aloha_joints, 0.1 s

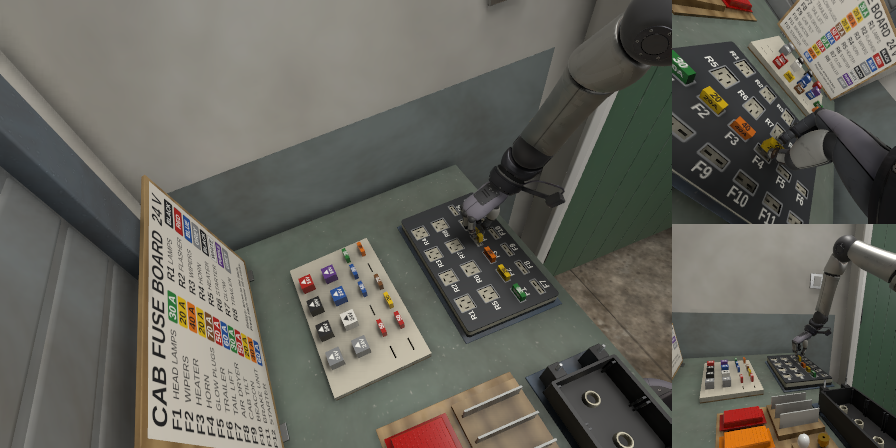R joints 142 46 -54 106 -86 42 32, 297 -495 67, 0 0 -100, 100 -4 0, 0, tips 13 31 105, 14 48 106, 5 37 55, -8 36 48. Torso joints 825. Base. Camera 619 -99 737, -7 -64 -77, -93 32 -19
[2.475, 0.799, -0.950, 1.845, -1.507, 0.738, 0.552, 0.00, 0.013, 0.031, 0.105, 0.014, 0.048, 0.106, 0.005, 0.037, 0.055, -0.008, 0.036, 0.048, 0.825, 0.000, 0.000, 0.000]

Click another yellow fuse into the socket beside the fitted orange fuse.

[2.474, 0.800, -0.949, 1.843, -1.512, 0.740, 0.553, 0.00, 0.014, 0.040, 0.103, 0.015, 0.038, 0.103, 0.005, 0.037, 0.054, -0.008, 0.036, 0.048, 0.825, 0.000, 0.000, 0.000]
